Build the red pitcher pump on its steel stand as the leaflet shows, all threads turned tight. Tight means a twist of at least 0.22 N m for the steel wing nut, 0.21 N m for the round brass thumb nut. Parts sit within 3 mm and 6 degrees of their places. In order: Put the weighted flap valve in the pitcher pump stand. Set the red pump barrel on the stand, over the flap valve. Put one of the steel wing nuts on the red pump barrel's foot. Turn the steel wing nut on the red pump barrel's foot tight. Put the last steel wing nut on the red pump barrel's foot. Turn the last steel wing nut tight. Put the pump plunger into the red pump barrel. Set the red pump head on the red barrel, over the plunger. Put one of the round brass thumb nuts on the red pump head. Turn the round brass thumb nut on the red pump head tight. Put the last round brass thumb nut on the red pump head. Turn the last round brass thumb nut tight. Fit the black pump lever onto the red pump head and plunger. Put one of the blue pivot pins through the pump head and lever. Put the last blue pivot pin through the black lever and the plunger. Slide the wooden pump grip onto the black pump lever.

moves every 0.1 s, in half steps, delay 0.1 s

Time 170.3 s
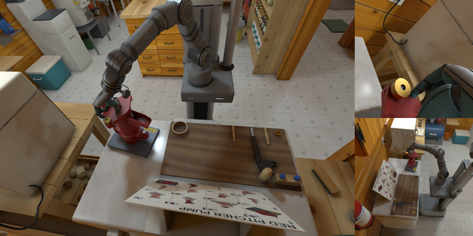C551 R424619350500600500406500466024t513514604i512564606m505536562e496560425

R496500471
hold
hold
hold
R501482498
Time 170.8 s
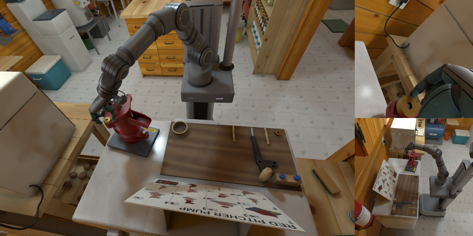C551 R424619346500600500406500466024t513514604i513564606m505536562e493564420

R503462499501496503500
R504446500508488512500
R509442499518474526500
R514446497529458543500
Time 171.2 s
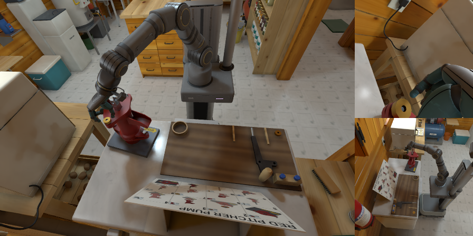C551 R424614346498600501407499464024t513514604i513564606m505536562e494563421

R519456494538442557500
R521462495546434566500
R522466498549428570500
R524468498550428572500
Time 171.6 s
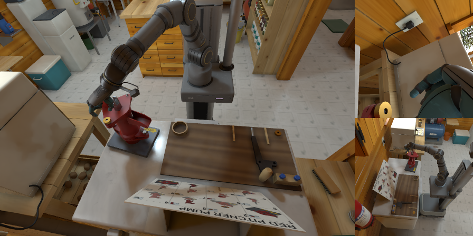C551 R425606345468593515423483438024t513514604i513564606m505536562e500559423

R525474497550426572500
R526492493550428572500
R526514488548428571500
R522542491543438561500
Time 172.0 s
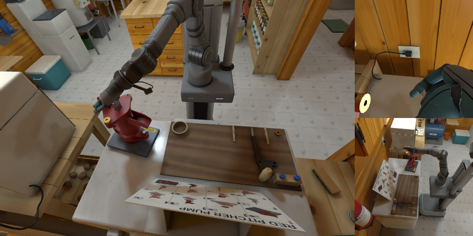C551 R428600345426566516464482408024t513514604i513564606m505536562e507556430

R516564497537448550500
R504578506524464533500
R494582511514478518500
R486566510
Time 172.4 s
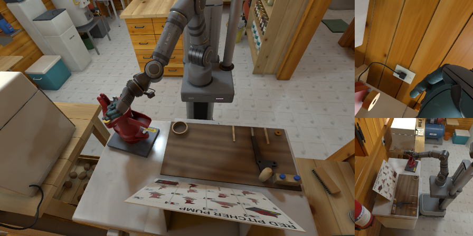C551 R430608344407537501498497400024t513514604i513564606m505536562e509555431

R478546507
R473530503
R472522500
R479514499
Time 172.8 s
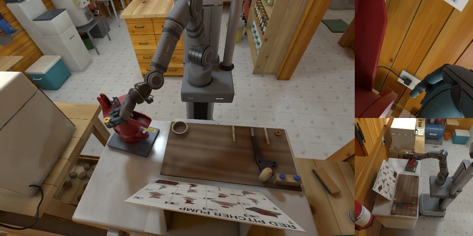C551 R427618346406535497503500400024t513514604i513564606m505536562e505556428

R487508500
hold
hold
hold
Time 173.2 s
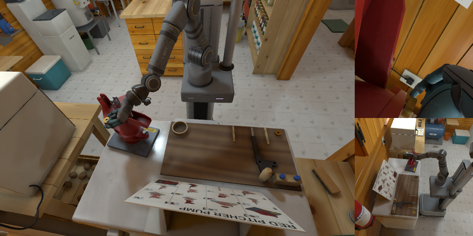C551 R424620346406535497503500400024t513514604i513564606m505536562e503557427

R501498496t500502500i500497500
R503498497499500502500t500505500i500494500
R503498497i500494500
R501498498t500504500i500494500
Rt500504500i500494500
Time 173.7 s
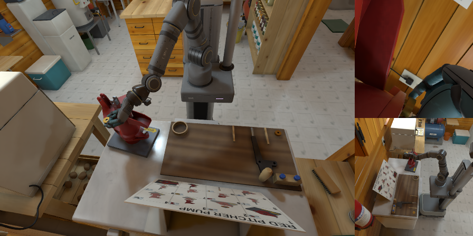C551 R425619345406534497503500400017t513518604i513559606m505536562e503557427

R499498497500504500500i500494500
R500498496500520500500t500504500i500499499
R498498493500538500500t500506499i501491498e494512470
R497500492500552500500t501519494i503479492m500500498
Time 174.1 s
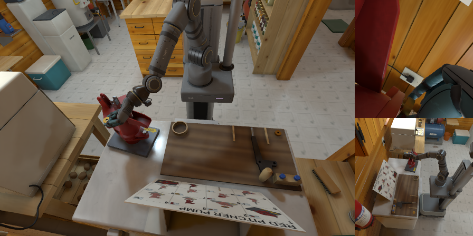C551 R425619345406534502497499400014t513520605i513556606m505536562e503558426

R499502491500558500500t503531488i506469486m500500497
R498502493501560498500t503533486i506468484
R503502493501558498500t503534485i506468483m500500497
R505502493501542498500i506469484
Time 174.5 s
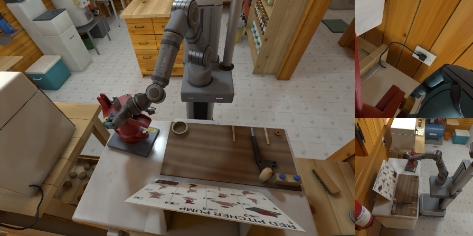C551 R424619345412534532465499406010t513522604i513553605m505536559e502561418

Rm500500497
Ri506468483
R506500496500502500500
Rt504531486m500500497
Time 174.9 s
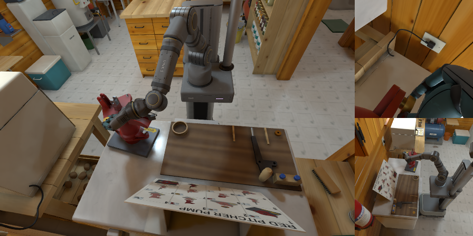C551 R424619345417534545452500412010t512523604i513554605m506536556e500565413

hold
hold
R504500495500514500500
R503500493500528500500m500501499
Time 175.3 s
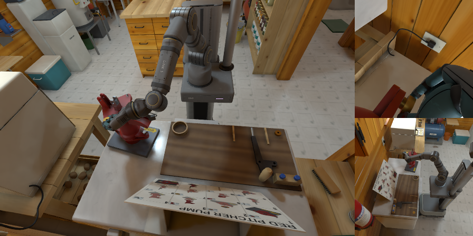C551 R424619345418534545452500413010t513523604i513554605m506536554e500565412

R502500490500540500500
R504500491500540500500
R503500493500530500500
R505500493
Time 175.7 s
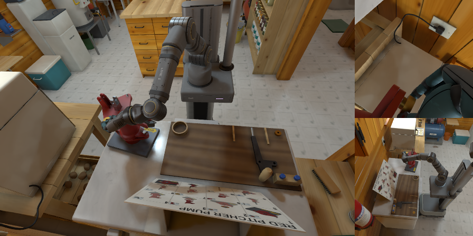C551 R424619345429534562434500425010t513522604i513554605m506537553e499570406

hold
hold
hold
R503500493500514500500
R501500492500528500500
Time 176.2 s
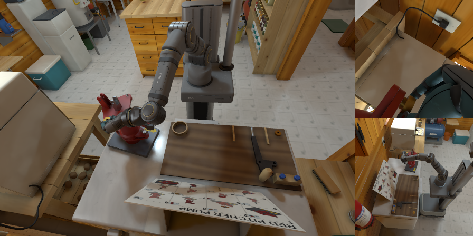C551 R424619345432534565431500428010t513523604i513554605m506537553e498573403

R502500490500540500500
R502500490499540502500
R501500492499530502500
R503500493
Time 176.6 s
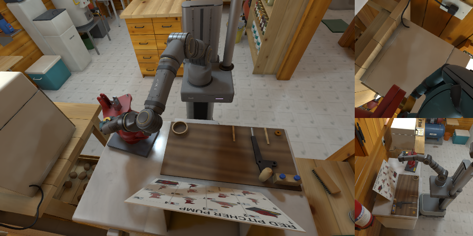C551 R424619345445534577419500442010t513522604i513553605m506537553e496581397

R505500493
hold
hold
Rt503525491i505474489
Rt501509498i502491498
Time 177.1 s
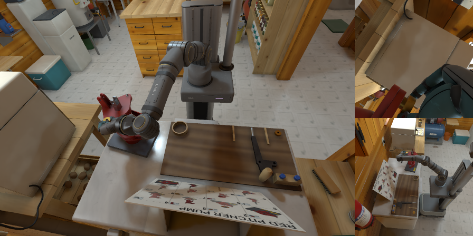C551 R424619345451534580415500448010t513523604i513554605m506537553e495586394

Rt500499500i500501500
Rt500499500
Rt500498499i500500499
Ri500500499
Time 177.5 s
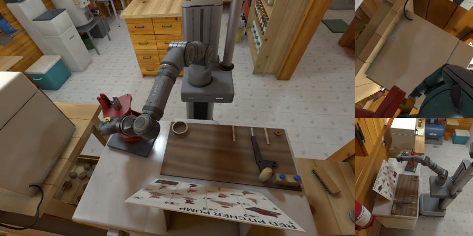C551 R424619345451534580415500448015t512520604i512558606m506537553e496586394

Rt501495500i501503500m500500501
R500498500500500500500t501493501i501507500m500499505
Rt500495501m500500505
Rt500498501i500503500m500500505
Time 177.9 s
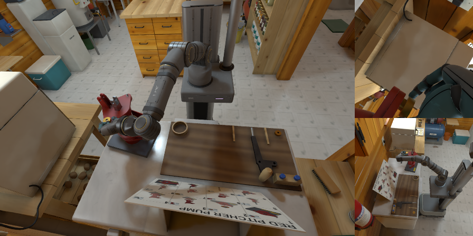C551 R425619344451534580415500448022t513515604i513562606m506537556e496586394

R498500499500498500500t500501500m500500505
R500500500500486500500
R502498501500472500500
R504496506499448502500m500500501
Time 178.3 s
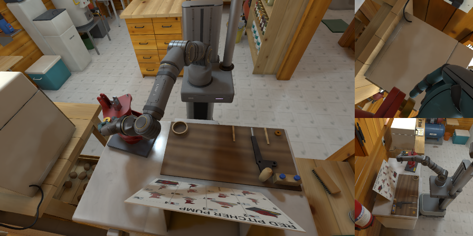C551 R424619344448534578417500445023t513515605i513564606m506537561e496585394

R505498508500428500500
R508498512500410500500
R508500514501402498500
R509504516501402498500
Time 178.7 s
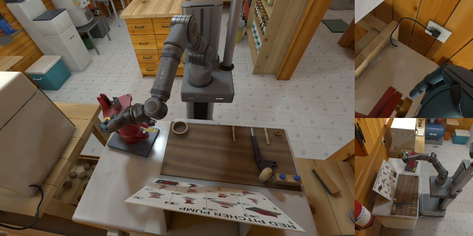C551 R424618344420533550446499416023t513515604i513564606m506537562e500569407

R507508515501408496500
R508510514503426497500
R505508510503446497500
R502506507503468497500
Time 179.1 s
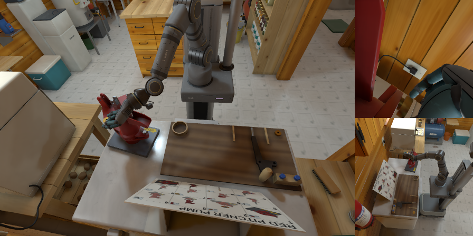C551 R425619345406533506493499400023t513515604i513564606m506537562e504559423

hold
hold
R501500498
hold
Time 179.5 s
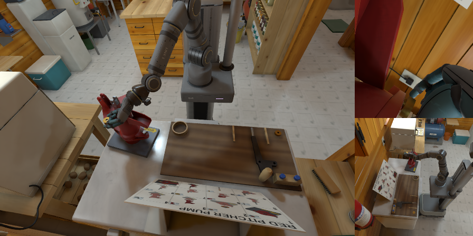C551 R425619345406534497503500400023t513515604i513564606m506537562e504557427

hold
Rt500505500i500494500
hold
Ri500494500
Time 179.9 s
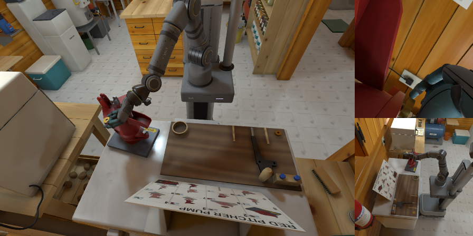C551 R425619345406534497503500400019t513517604i513561606m506537562e504557427

Rt500504500i500494500
Rt500504500i500494500
Rt500499500i500493500
Rt500507499i501492498
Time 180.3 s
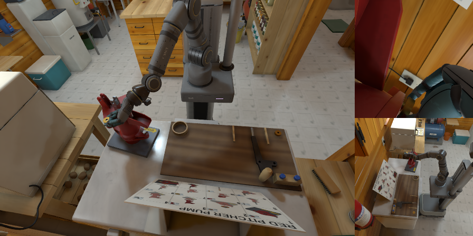C551 R425619345406534497503500400014t513520605i513556606m506537562e504557427

Rt501520494i503480492m500500498
Rt503532487i506470485m500500497
Rt504534485i507469483
R498498499500510500500t504535484i507467482m500500497
R498498495499530502500
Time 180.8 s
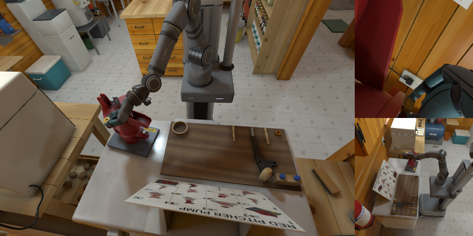C551 R425619345406534497503500400011t513522604i513554605m506537559e504557427

R498498493499548502500m500500497e495516462
R497500490500558500500
R497500492501560498500
R497500492501560498500m500500498
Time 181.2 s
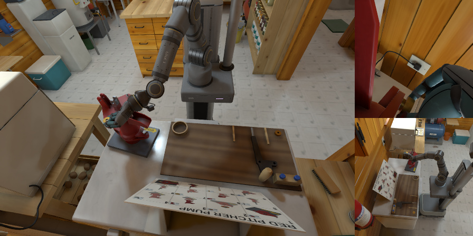C551 R425619345408533521478499403011t513522604i513553605m506537556e503559422

R498500493500550500500
R500500496500532500500
R501500498500516500500m500501498
hold
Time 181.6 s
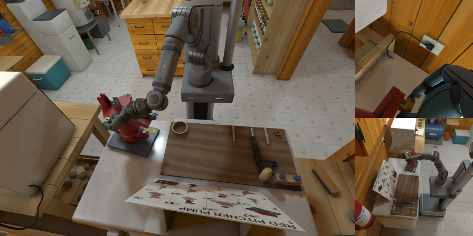C551 R425619345417534544453500412011t513522604i513554605m506537554e501564413

R500500500
hold
R500500500500502500500
R499498497500518500500
R496498494500538500500
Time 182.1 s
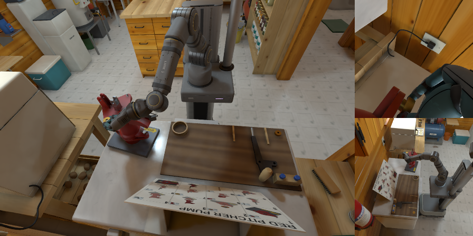C551 R425619345418534545452500412011t513522604i513554605m506538553e501565412

R494498493500552500500
R494500493500558500500
R494500493500560500500
R496500494500558500500
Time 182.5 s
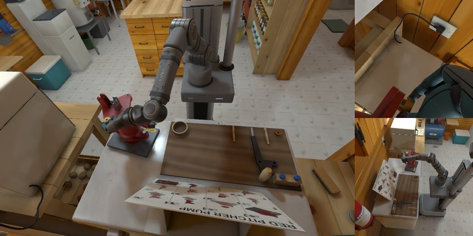C551 R424619344431534564432500427011t513522604i513553605m506538553e499573403

R497500497500542500500
hold
hold
hold
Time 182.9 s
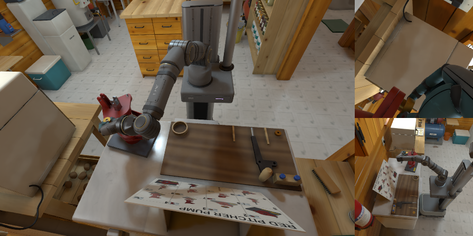C551 R424619344450534580415500447011t513522604i513554605m506538553e496585394

hold
Rt503526490i505474488
Rt501509498i502491498
Rt500499500i500501500
Ri500501500
Rt500498500i500501500
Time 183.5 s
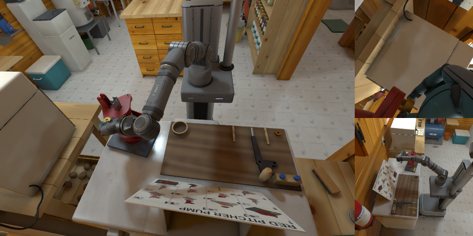C551 R424619344451534580415500448013t513521605i513556606m506538553e496586394

Rt500498500i500501500
Rt500495499i500504499m500500501
Rt500494500i500508499m500499505
Rt500496500i500506499m500498506
Rm500499506
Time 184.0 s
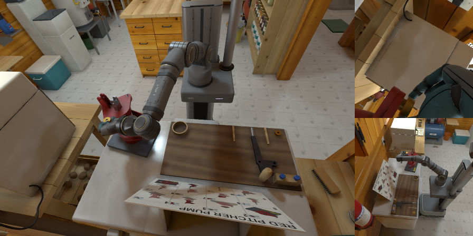C551 R424619344451534580415500448020t513516604i513560605m506537554e496586394

R500500500500498500500m499500505
R500498500500488500500
R501498503500472500500
R504496506500448500500m500500501
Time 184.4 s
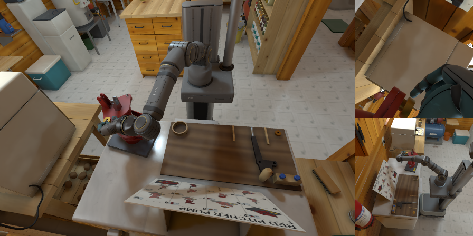C551 R424619344449534579416500446023t512514604i513564605m505536561e496585394

R507498509500428500500
R508498512500410500500
R510500514500402500500
R509504516501402498500
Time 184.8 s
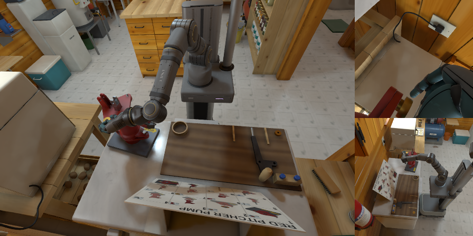C551 R424618344424533556440499420023t512514604i513564605m505536562e501569406

R509508516501408496500
R508510514503426497500
R505510510503446497500
R502506505503468497500
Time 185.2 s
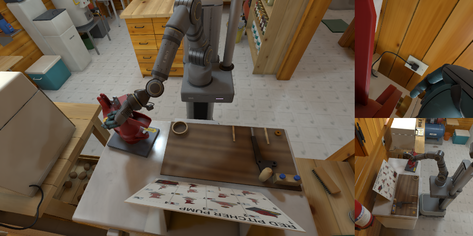C551 R424618345406533510489498401023t512514604i513564605m505536562e504559423

hold
hold
hold
hold
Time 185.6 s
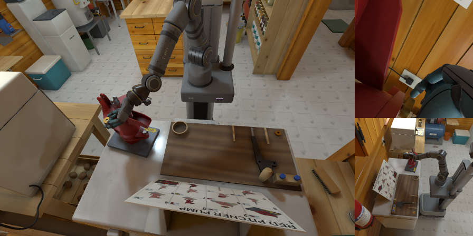C551 R425619345406534497503500400023t512514604i513564605m505536562e504557427

Rt500503500i500498500
Rt500505500i500496500
Rt500505500
Rt500504500i500496500
Rt500504500i500496500
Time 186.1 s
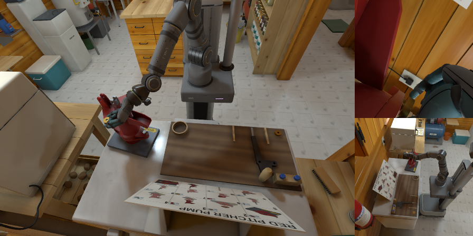C551 R425619345406534497503500400018t513518604i513561605m505536562e504557427

Rt500499500
Ri500497500
Ri500496500
hold
Ri500496500
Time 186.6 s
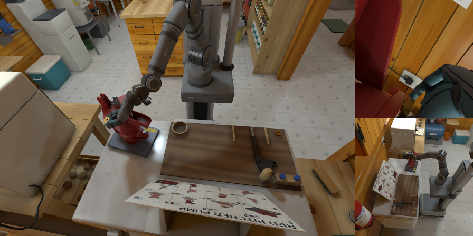C551 R425619345406534497503500400016t512518604i513557605m505536562e504557426

Rt501513497i501490497m500500499
Rt502525492i503478491m500500497
R498500499500504500500t504534486i506470484
R499498497499520502500i506471485m500500497
R498498493499538502500i506470485m500500497
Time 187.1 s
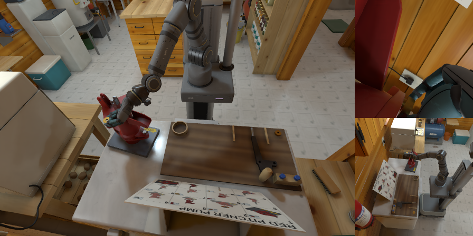C551 R425619345406534499502500400011t513522604i513554604m505536559e504557426

R499500491500552500500e494518455
R499500491500558500500t503533486m500500497
R498500493501560498500
R498502493501558498500
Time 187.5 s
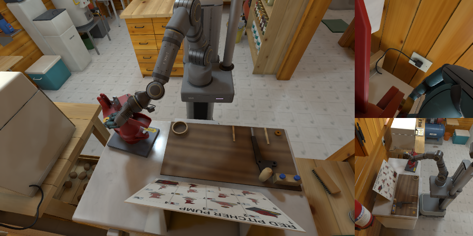C551 R424619345409533525474499404011t513521604i513553604m505537556e504560420

R500502496501542498500m500500498
hold
hold
Rm500501499
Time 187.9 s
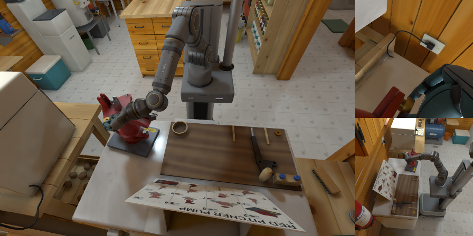C551 R424619345417534544453500412011t512521604i513553604m505537554e502565412

hold
hold
R499500497500520500500
R498498495500540500500
R496500494500554500500
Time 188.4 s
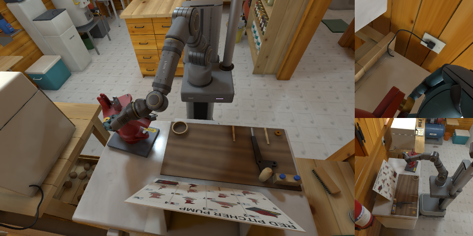C551 R424619345418534546451500413011t512522604i513553605m505538553e502565411

R496500494500558500500
R494500493500560500500
R496500494500558500500
R497500497500540500500
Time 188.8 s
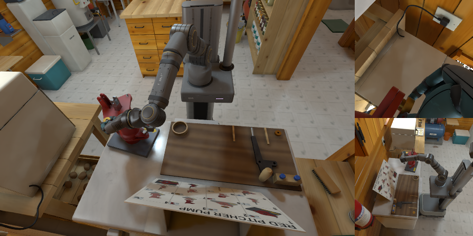C551 R424619344437534570426499433011t512521604i513553605m505538553e499576400

R501500498500522500500
hold
hold
hold
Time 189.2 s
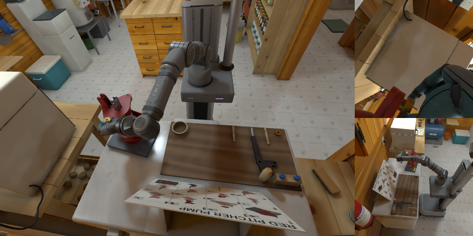C551 R424619344451534580415500448011t512522604i513554605m505538553e497586393

hold
hold
hold
hold
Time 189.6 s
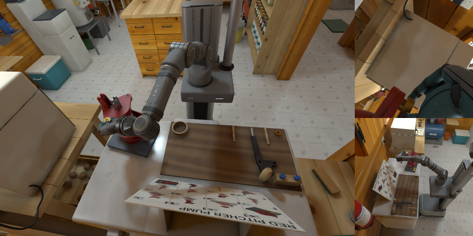C551 R424619344451534580414500448011t512522604i513554605m505538553e497586393

Rt505529488i505473487
Rt502514496i502487496
Rt500499500i500500501
Ri500501500
Rt500498500i500501500
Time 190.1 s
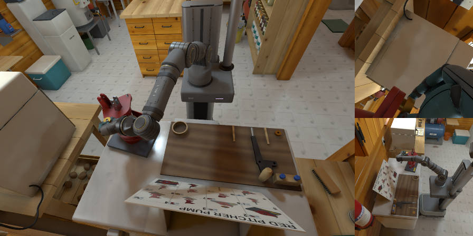C551 R424619344451534580414500448013t512521604i513555605m505538553e497586393

Rt500498500i500501499
Rt500496500i500502500
Rt500494500i500507500m500499504
Rt500496500i500507500m500500505
Rt501498500i500504500m500500505
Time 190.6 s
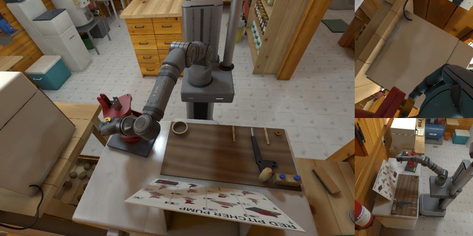C551 R425619344451534580415500448019t512517604i513559605m505537554e497586393

Rm500500505
R500498500500490500500m500499504
R501498503500476500500
R502498505500454500500m500500502
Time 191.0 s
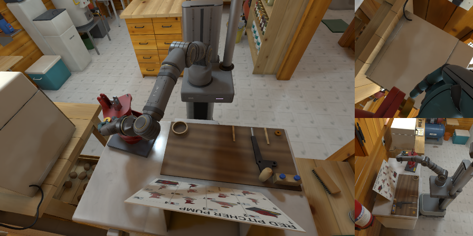C551 R424619344450534580415500447023t513515604i512564605m505537561e497585393

R505498508500434500500
R507498509500416500500
R508500512500404500500
R509502516501402498500
